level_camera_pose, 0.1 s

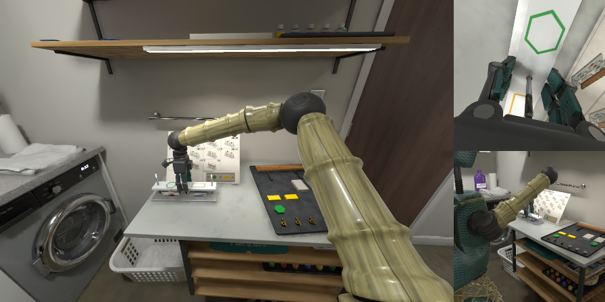R -210 468 610, 0 100 0, 2 0 100, 56. Base. Camera 539, 0 43 91, 100 0 0
R448617403500600500502500600056 B500500500

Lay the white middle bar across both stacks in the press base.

R448617403500600500502500600071
